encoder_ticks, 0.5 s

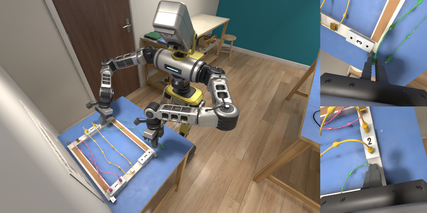R joints 67 52 -76 105 -125 76 57, 515 -235 36, 41 -2 -91, -6 -100 0, 0. L joints 96 33 -102 106 -99 86 -7, 450 139 81, 16 15 -97, -97 -15 -18, 10. Torso joints 372. Base. Camera 736 403 741, -55 -44 -71, -62 79 -1
2816,2637,1180,3243,631,2913,2702,0,3143,2429,892,3253,923,3031,1963,10,372,0,0,2048

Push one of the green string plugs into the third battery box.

2816,2637,1180,3243,631,2914,2702,0,3047,2629,981,3352,781,2738,2181,0,372,0,0,2048
